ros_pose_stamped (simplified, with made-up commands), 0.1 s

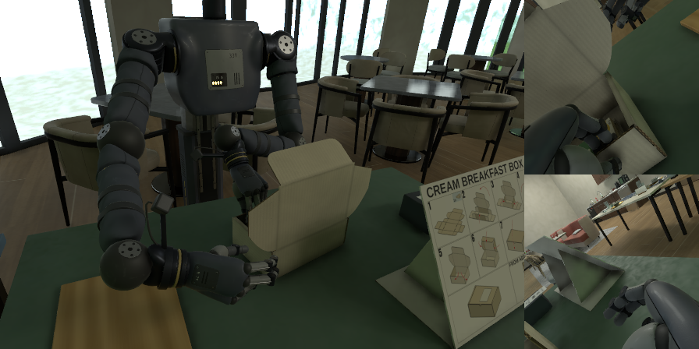R 652 -205 916, -35 86 -36, 93 38 0, 48, tips 15 15 124, 24 78 125, 6 78 125, -10 40 66, -21 39 59. L 434 -97 841, 18 0 -98, -98 -3 -18, 0, tips 15 -48 122, 23 -60 124, 5 -59 124, -10 -40 60, -21 -40 54. Base. Camera 1042 -454 1311, -75 49 -44, 53 85 3
right_pose: {position: {x: 0.6517, y: -0.2047, z: 0.9161}, orientation: {x: -0.461, y: -0.685, z: -0.314, w: 0.469}}
right_gripper: {position: 0.0484}
right_thumb: {thumb_x: 0.0153, thumb_y: 0.0149, thumb_z: 0.1244}
right_index: {index_x: 0.0240, index_y: 0.0780, index_z: 0.1252}
right_middle: {middle_x: 0.0061, middle_y: 0.0784, middle_z: 0.1253}
right_ring: {ring_x: -0.0096, ring_y: 0.0399, ring_z: 0.0657}
right_little: {little_x: -0.0213, little_y: 0.0389, little_z: 0.0592}
left_pose: {position: {x: 0.4343, y: -0.0968, z: 0.8410}, orientation: {x: -0.714, y: 0.695, z: -0.061, w: 0.063}}
left_gripper: {position: 0.0000}
left_thumb: {thumb_x: 0.0151, thumb_y: -0.0482, thumb_z: 0.1216}
left_index: {index_x: 0.0232, index_y: -0.0599, index_z: 0.1240}
left_middle: {middle_x: 0.0046, middle_y: -0.0595, middle_z: 0.1239}
left_ring: {ring_x: -0.0095, ring_y: -0.0399, ring_z: 0.0599}
left_little: {little_x: -0.0211, little_y: -0.0399, little_z: 0.0540}
base: {forward: 0.0000, left: 0.0000, turn_left: 0.000}

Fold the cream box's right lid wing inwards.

right_pose: {position: {x: 0.6520, y: -0.2047, z: 0.9157}, orientation: {x: -0.461, y: -0.685, z: -0.314, w: 0.469}}
right_gripper: {position: 0.0480}
right_thumb: {thumb_x: 0.0154, thumb_y: 0.0147, thumb_z: 0.1245}
right_index: {index_x: 0.0240, index_y: 0.0781, index_z: 0.1252}
right_middle: {middle_x: 0.0062, middle_y: 0.0780, middle_z: 0.1249}
right_ring: {ring_x: -0.0096, ring_y: 0.0400, ring_z: 0.0658}
right_little: {little_x: -0.0210, little_y: 0.0389, little_z: 0.0594}
left_pose: {position: {x: 0.4387, y: -0.0977, z: 0.8338}, orientation: {x: -0.719, y: 0.690, z: -0.058, w: 0.059}}
left_thumb: {thumb_x: 0.0195, thumb_y: -0.0759, thumb_z: 0.1044}
left_index: {index_x: 0.0209, index_y: -0.0444, index_z: 0.1173}
left_middle: {middle_x: 0.0052, middle_y: -0.0447, middle_z: 0.1159}
left_ring: {ring_x: -0.0095, ring_y: -0.0409, ring_z: 0.0569}
left_little: {little_x: -0.0211, little_y: -0.0409, little_z: 0.0520}
